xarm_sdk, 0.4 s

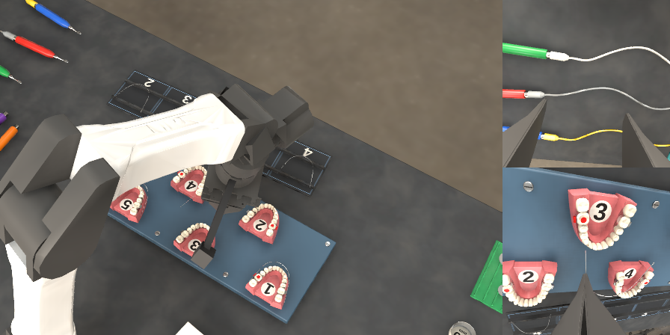R 387 -334 63, 17 28 -94, -48 86 17, 0. L 399 293 113, -2 -1 -100, -1 100 -1, 75. Camera 19 -637 931, 44 31 -84, 62 -79 4
right.set_servo_cartesian([386.8, -333.9, 62.7, 169.7, 16.5, -153.7])
right.set_gripper_position(0)
left.set_servo_cartesian([399.2, 292.9, 112.7, -179.5, -1.2, -179.5])
left.set_gripper_position(850)

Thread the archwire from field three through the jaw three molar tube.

right.set_servo_cartesian([382.1, -341.2, 59.7, 169.7, 17.0, -152.9])
left.set_servo_cartesian([399.2, 292.7, 112.6, -179.5, -1.2, -179.6])
